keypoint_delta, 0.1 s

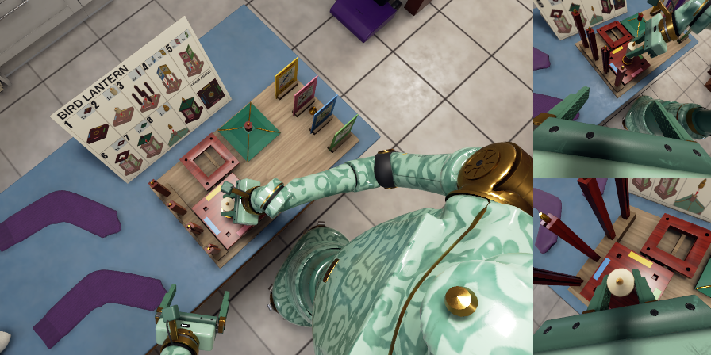R -107 968 141, -60 80 4, 6 0 100, 37. L -149 831 -79, 8 78 62, 99 -1 -12, 110. Base. Camera 1938, 0 98 22, 100 0 0

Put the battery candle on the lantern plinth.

R497505497501501508498501488 L500500500 B500500500
